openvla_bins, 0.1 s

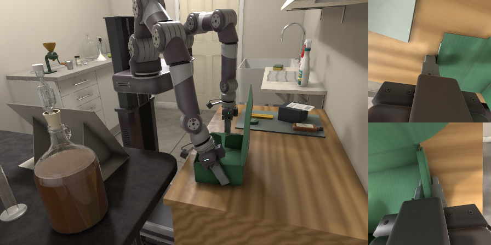R 135 187 800, 51 84 20, -23 36 -90, 14. L 211 37 1168, 5 91 40, -22 40 -89, 0. Base. Camera 519, -5 -92 -40

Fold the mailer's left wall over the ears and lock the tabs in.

128 128 128 128 128 128 26 128 128 127 128 128 128 0 128 128 128
